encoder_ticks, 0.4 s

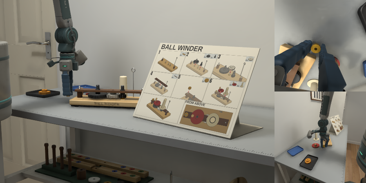R joints 9 55 115 -1 9 52, 486 -76 38, 1 0 -100, 87 49 0, 26. Torso joints 327. Base. Camera -915 -1293 367, 84 52 -18, 52 -85 -1
2156,2679,3357,2041,2150,2634,26,327,0,0,2048

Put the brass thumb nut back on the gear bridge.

2159,2659,3367,2046,2161,2506,15,327,0,0,2048
